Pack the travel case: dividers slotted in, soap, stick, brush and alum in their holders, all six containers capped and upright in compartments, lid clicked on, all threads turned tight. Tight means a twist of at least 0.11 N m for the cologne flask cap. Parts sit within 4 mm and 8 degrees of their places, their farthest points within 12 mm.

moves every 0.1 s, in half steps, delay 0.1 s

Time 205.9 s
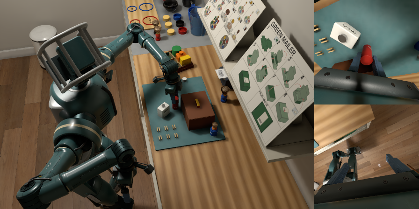C546 R462782418499600500494500400110e395738385 L511830572511599496536500593033e462766635

L500474500
Re500500500 L500442500e497474502
L501408502
L500392507502498499500
L502398518502494499500
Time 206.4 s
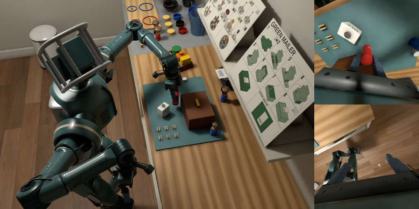C546 R462782418499600500494500400110e395738385 L511822572511599496536500593033e461762635

L504422540500484500500
L505454570500472500500
L507480595500462500500
L509494610501458502500
L510500616500454500500
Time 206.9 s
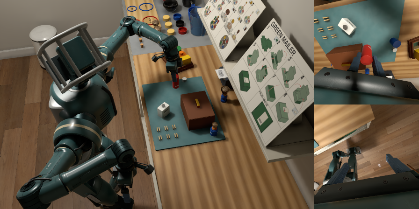C546 R462782418499600500494500400110e395738385 L512801586512599498518499598033e453758639

L510502619500454500500
L508502620500454500500
L510504619502454499500
L509510617503454501500
L508518615501454502500
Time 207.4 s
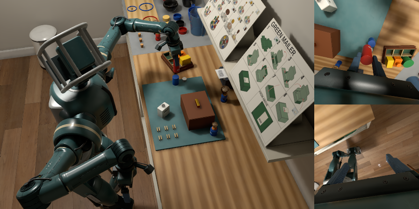C546 R462782418499600500494500400110e395738385 L514802617512599503476500597033e441761645

L508530612500456500500
L508546605502458499500
L506560590502464499500
L505566570502472499500
L503558547502482499500
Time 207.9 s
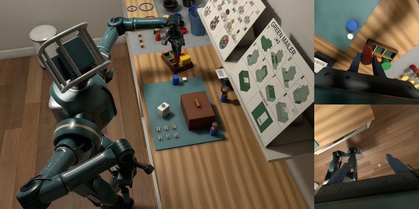C546 R462782418499600500494500400110e395738385 L516809643509599507443499582033e437763646

L502542522
Re500500500 L501524506500498500500e502496499
L500510500
L502500499
hold
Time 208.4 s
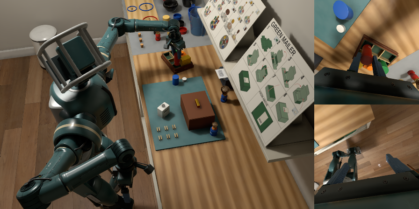C546 R462782418499600500494500400110e395738385 L517821652508599508435499576033e437764646

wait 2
L499502498
L499506498
L497510499
L497512499
L499512498
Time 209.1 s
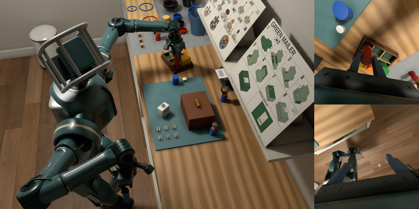C546 R462782418499600500494500400110e395738385 L516822651508599508435499576033e437764646

L499512498
L500512500
L500510500
L500510500
L500512500
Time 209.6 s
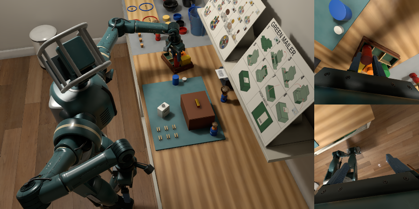C546 R462782418499600500494500400110e395738385 L516826651508599508435499576033e437764646

L500512500
L500512500
L500510500
L500510500
L500510500
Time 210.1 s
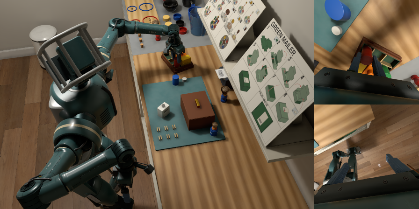C546 R462782418499600500494500400110e395738385 L516829651508599508435499576033e437765646

hold
hold
hold
L500500500500500500512
hold
hold
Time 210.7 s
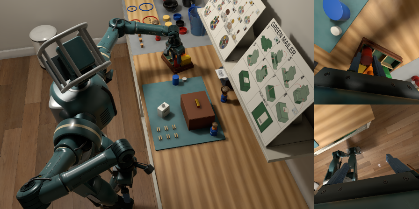C546 R462782418499600500494500400110e395738385 L516830651508599508435499576034e437765646

hold
L500494500
L500478500
L501458497
L503440493500502500500
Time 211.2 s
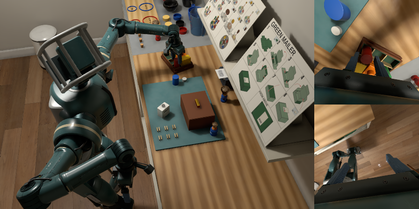C546 R462782418499600500494500400110e395738385 L516828651508599508435499576045e437765646

L507442481498506501500
L519466451496514505500
L527502422494522509500
L536532402493526511500
L536554405495526510500e562502476
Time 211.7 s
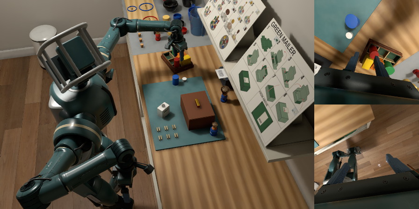C546 R462782418499600500494500400110e395738385 L519818644507600506440500580045e442763645

L527568425495522508500e555508478
L517568452496514505500e537510484
L509554476
L504532491498502501500
L499516498
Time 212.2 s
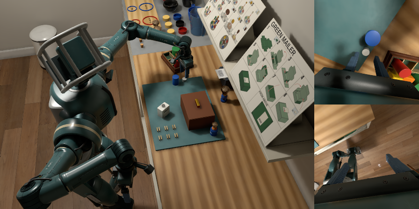C546 R462782418499600500494500400110e395738385 L526833625500600501456499590045e454766640

hold
hold
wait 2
L501506502502500499495
L501516502
L500526500
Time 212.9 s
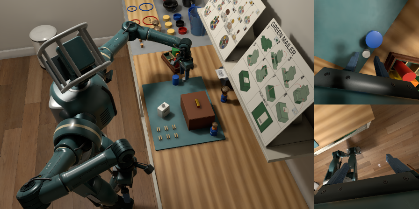C546 R462782418499600500494500400110e395738385 L526836625500600501456499590044e454766639

L500532500
L500526500
L500518500
L500508500499500498500
L500502500
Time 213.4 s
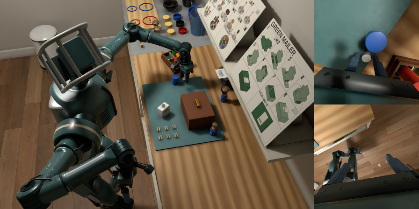C546 R462782418499600500494500400110e395738385 L526842625500600501456499590040e455768639

hold
hold
hold
L500500500500500500461
hold
hold
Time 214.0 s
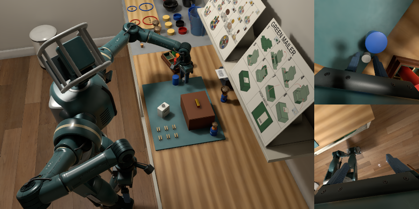C546 R462782418499600500494500400110e395738385 L526842625501600501456500590036e455768639

hold
hold
hold
L500490500
L500472500
L499444494500504500500
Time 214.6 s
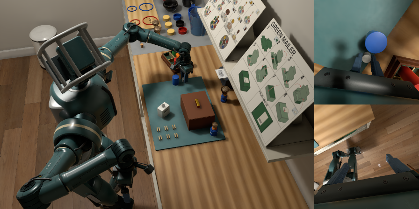C546 R462782418499600500494500400110e395738385 L526842625500600501456500590025e455768639

L491416482500508500500
L480406460500516500500
L467416436501528502500
L459434415501538502500
L452454403499542503500
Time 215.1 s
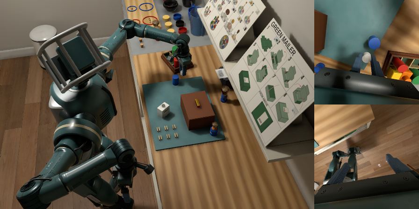C546 R462782418499600500494500400110e395738385 L522822617501600501467499595025e451763641

L449472398498544501500e505488497
L448482396498544501500e514484492
L448490393498546501500e521490489
L448496393499546503500e533494482
L448502396500546500500
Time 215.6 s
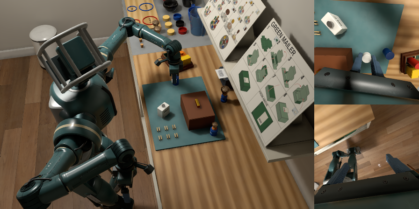C546 R462782418499600500494500400110e395738385 L511815593501600501502499600025e453760640

L449510398500544500500
L454520406498540501500
L461530421498532501500
L474534446498522501500
L485532472498512501500
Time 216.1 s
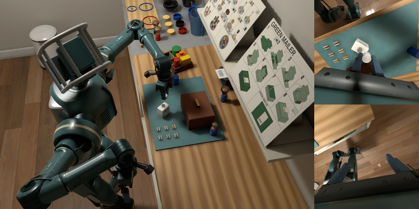C546 R462782418499600500494500400110e395738385 L497818565501600501543499590025e465761632

L496522490
L499510498500502500500
hold
hold
hold
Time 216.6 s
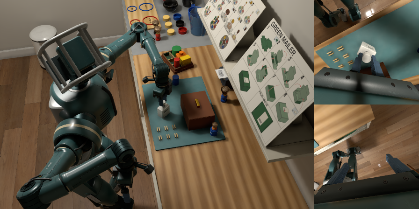C546 R462782418499600500494500400110e395738385 L495823561501600500548499588025e467762631

hold
L501506502
L503512501
L502514499
L500514500
L500516500
L500518500
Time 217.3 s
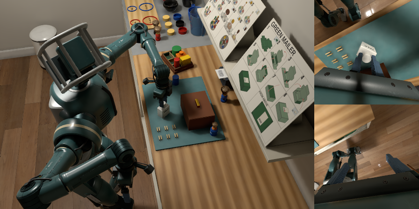C546 R462782418499600500494500400110e395738385 L496826561501600500548499588025e468763630

L500514500
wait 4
L500510500
L500514500
L500516500
L500520500
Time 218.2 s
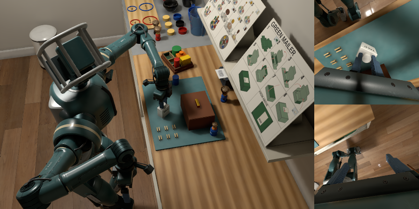C546 R462782418499600500494500400110e395738385 L496827561501600500548499588025e468764630

hold
hold
L498508501
L498502501
hold
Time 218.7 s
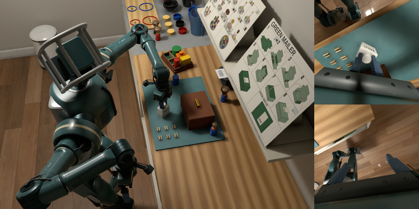C546 R462782418499600500494500400110e395738385 L496828561501600500548499588025e468765630

hold
hold
L500502500500500500512
hold
L500500500
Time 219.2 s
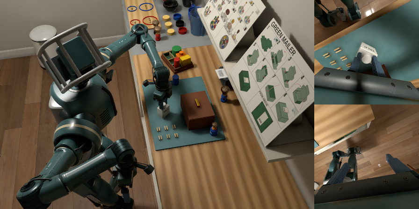C546 R462782418499600500494500400110e395738385 L496828561501600500548499588036e468765630

hold
L500492500
L500482500
L502476499
L500478500e501484497
L500486500
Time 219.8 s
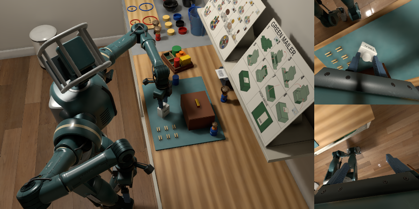C546 R462782418499600500494500400110e395738385 L496826561501600500548499588037e467764630

L500494500
hold
hold
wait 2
L500500500500500500471
hold
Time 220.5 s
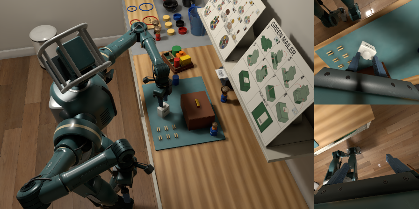C546 R462782418499600500494500400110e395738385 L496823561501600500548499588037e467762630

hold
hold
hold
hold
L500504500
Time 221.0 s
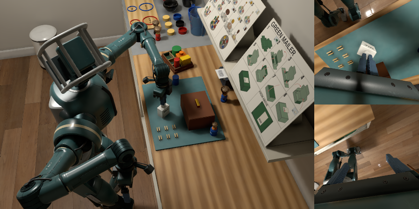C546 R462782418499600500494500400110e395738385 L496823561501600500548499588006e467762630

L500510500
L500514500
L498516501
L498522501
L498528501
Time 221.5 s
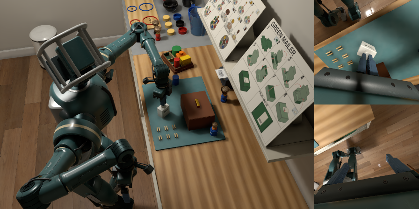C546 R462782418499600500494500400110e395738385 L496824561501600500548499588006e467762630

L498530501
hold
L498524501
L498514501
L498506501
L498498501
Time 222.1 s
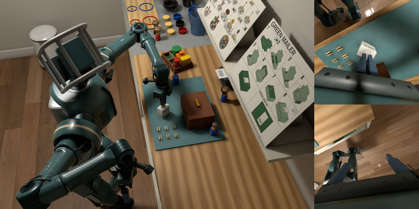C546 R462782418499600501494500400110e395738385 L496825561501600500548499588006e467763630

L498494501
hold
hold
hold
L500500500500500500533
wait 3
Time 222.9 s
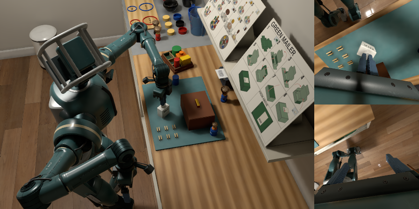C546 R462782418499600500494500400110e395738385 L496824561501600500548499588006e467762631

hold
hold
hold
hold
hold
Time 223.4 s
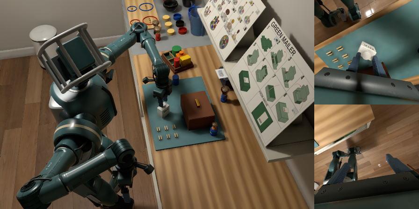C546 R462782418499600500494500400110e395738385 L496824561501600500548499588039e467762631

hold
L500502500
L500510500
L500516500
L498518501501498502500
L500516500
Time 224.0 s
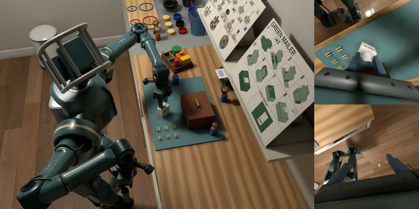C546 R462782418499600500494500400110e395738385 L495826561501600500548499588039e467763630

L500510500500500500500
hold
hold
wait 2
L500500500500500500461
hold
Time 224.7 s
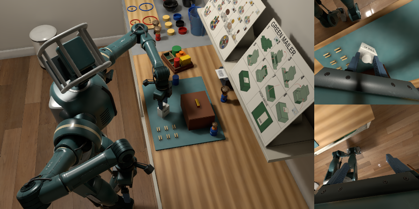C546 R462782418499600500494500400110e395738385 L495828561500600501548499588039e468764630

hold
hold
hold
hold
L500490500
L501474502
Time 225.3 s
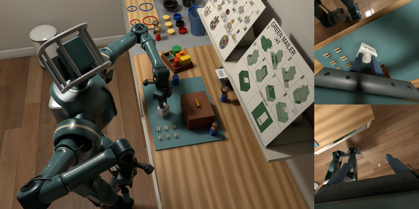C546 R462782418499600500494500400110e395738385 L495828561500600501548499588025e468764630

L502456518500494500500
L504440545500486500500
L507438576500478500500
L509446598500470500500
L510458611500466500500e415492545
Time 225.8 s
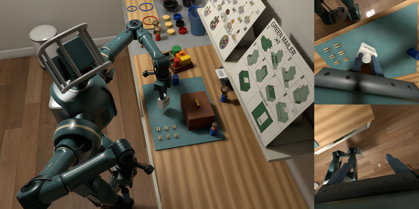C546 R462782418499600500494500400110e395738385 L496816570500600500540500592025e460761636

L510466616500464500500
L511474618503464501500
L512480619503462501500
L512484619500462500500
L511486620500464500500
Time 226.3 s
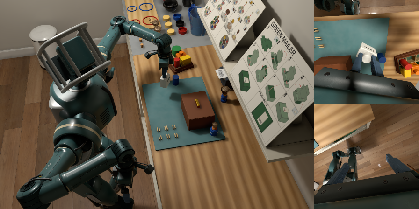C546 R462782418499600501494500400110e395738385 L499807600500600500508500600025e440761645

L509490621502464499500
L511492620502464499500
L511494620503462501500
L512498619501462502500
L513502621500464500500
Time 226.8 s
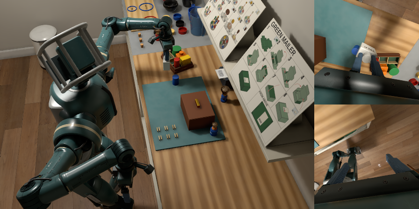C546 R462782418499600501494500400110e395738385 L501805632500600500474500597025e429763648

L513504621502464499500
L512510619502464499500
L512522615502464499500
L510538600503468501500
L509552572503478501500
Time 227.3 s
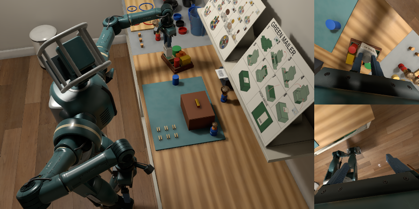C546 R462782418499600500494500400110e395738385 L503807664499600499444500583025e432763647

L508552544502488499500
L504542518502494499500
L502526503
hold
L502502499
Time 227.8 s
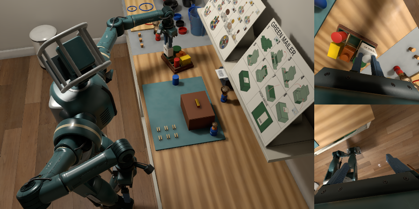C546 R462782418499600500494500400110e395738385 L504818675499600500434499575025e435764646

hold
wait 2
L500502500
L500506500500502500500
L501510497500504500500
L501512497
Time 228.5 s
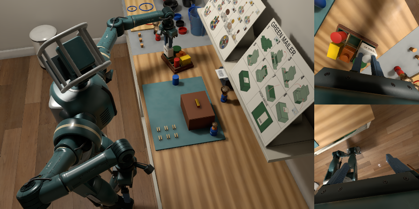C546 R462782418499600500494500400110e395738385 L505819675499600500435499576025e435764646

L500512500
L500510500
L500510500
L500512500
L500512500
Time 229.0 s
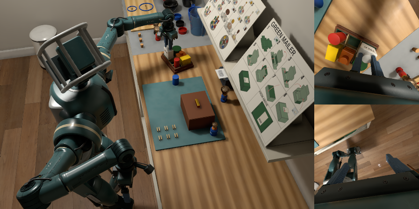C546 R462782418499600500494500400110e395738385 L505822674499600500436499577025e436765646

L500510500
L500510500
L500510500
L500512500
L500512500
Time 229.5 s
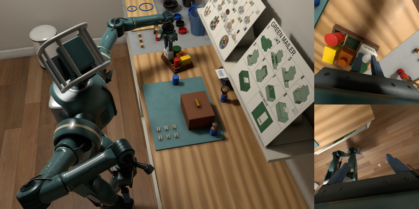C546 R462782418499600500494500400110e395738385 L505825674499600500436499577025e436765646

L500510500
hold
hold
hold
L500500500500500500527
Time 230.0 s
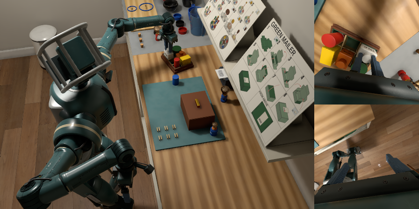C546 R462782418499600500494500400110e395738385 L505827674499600500436499577025e436766646

hold
hold
hold
hold
hold
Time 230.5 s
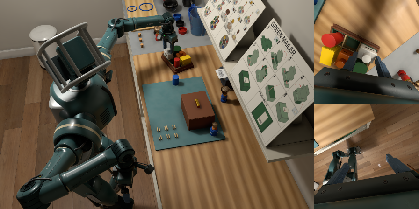C546 R462782418499600500494500400110e395738385 L505827674499600500436499577052e436766646

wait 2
L500494500
L500478500
L501460497500502500500
L501444490500508500500
L502442477498522501500
L507454454499544503500
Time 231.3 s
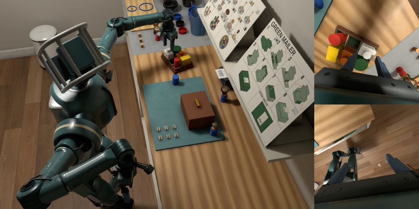C546 R462782418499600500494500400110e395738385 L505820673499600500438499578052e435765646

L510470435498560504500
L510484425499570506500
L509492424499574506500
L509498424499574506500
L511502423499574506500
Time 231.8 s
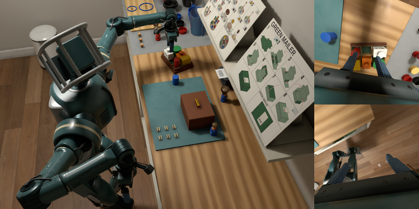C546 R462782418499600500494500400110e395738385 L507813657496600501486499599052e436764646

L511506423500574504500
L511510423500574504500
L509512424500572504500
Re500500500 L512518424500572504500e525496491
L511526427502572503500
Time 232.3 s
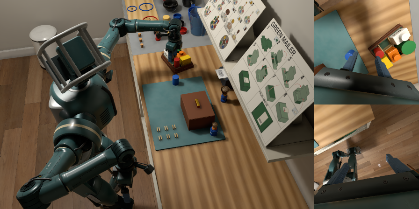C546 R462782418499600500494500400110e395738385 L510814637493600505551499586052e440765645

L512530432502568503500
L509538443502556503500
L507542458501540502500
L504538476500524500500
L501526490500510500500
